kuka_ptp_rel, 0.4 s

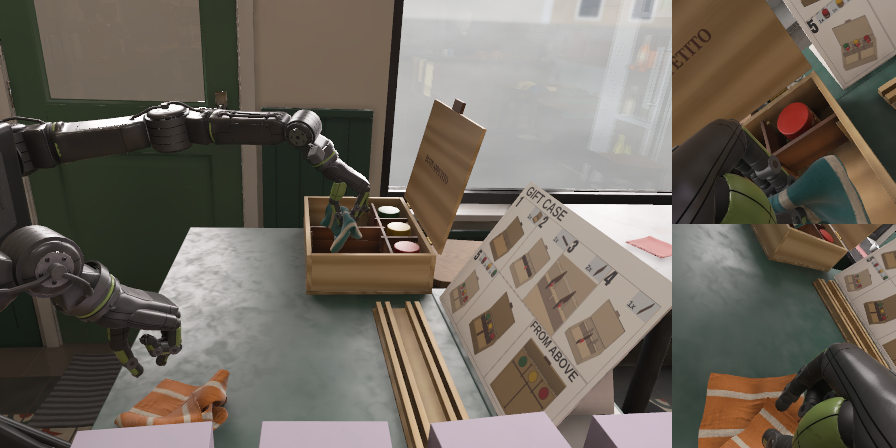R joints 95 78 -89 122 90 -57 7, 422 -255 902, 0 1 -100, 77 64 0, 8, tips 15 30 124, 16 63 125, 6 44 74, -10 40 66, -22 39 60. L joints 98 12 -98 32 84 -59 26, 741 175 935, 0 -1 -100, -100 -4 0, 2, tips 16 -28 124, 22 -44 124, 4 -46 125, -12 -47 122, -28 -90 109. Torso joints 310. Base. Camera 614 -832 1347, 9 92 -38, 100 -8 4

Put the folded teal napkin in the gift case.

R: GRIP(8.5)
L: PTP_REL {A1 -4.00, A2 -1.63, A3 0.82, A4 -3.91, A5 -0.96, A6 3.35, A7 -1.70}
L: GRIP(0.0)
